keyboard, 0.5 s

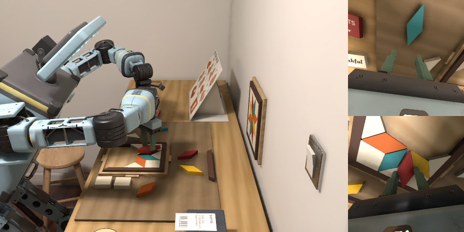R -106 716 1402, 0 100 0, -68 0 73, 38. L -143 699 1670, -1 100 0, -3 0 -100, 45. Base. Camera 1600, 0 39 92, 100 1 0

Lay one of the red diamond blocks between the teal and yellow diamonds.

R> f11 s1 x8
